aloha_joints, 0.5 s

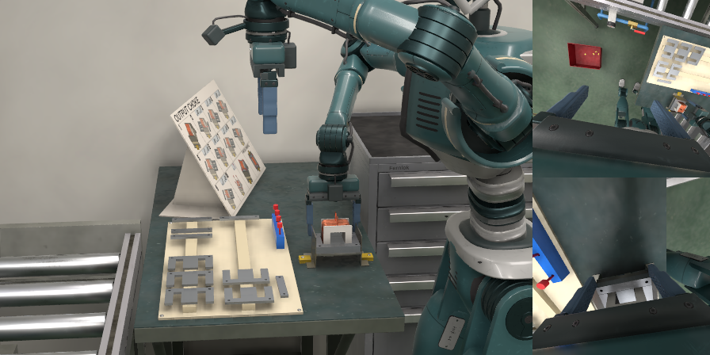R joints 80 73 -123 134 -124 59 -20, 253 -265 47, 0 7 -100, -100 0 0, 91. L joints 134 46 -110 96 -59 100 -133, 430 234 442, 0 0 -100, 0 -100 0, 110. Torso joints 481. Base. Camera 515 1585 788, -6 -95 -31, -100 6 -1
[2.347, 0.800, -1.920, 1.671, -1.028, 1.750, -2.315, 1.00, 1.390, 1.281, -2.150, 2.346, -2.158, 1.036, -0.357, 0.83, 0.481, 0.000, 0.000, 0.000]

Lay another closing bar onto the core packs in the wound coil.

[2.346, 0.800, -1.920, 1.669, -1.028, 1.750, -2.316, 1.00, 1.449, 1.307, -2.111, 2.319, -2.044, 1.067, -0.454, 0.94, 0.481, 0.000, 0.000, 0.000]
